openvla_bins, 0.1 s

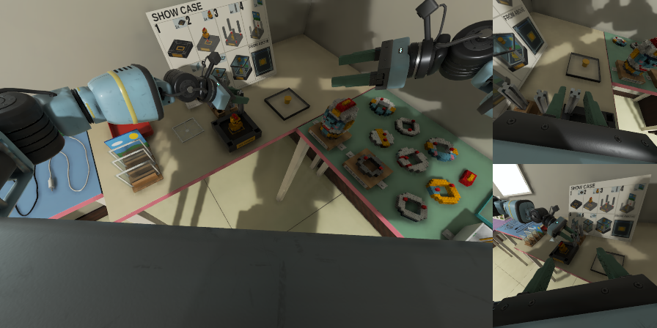R 224 -222 444, -83 -12 54, 41 -79 45, 80. L -17 -223 619, 71 -12 70, 54 73 -42, 34. Base. Head 3 60. Camera 525, 0 -50 -87

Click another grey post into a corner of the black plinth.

128 128 128 128 128 128 185 128 124 122 128 128 128 80 128 128 128 128 128
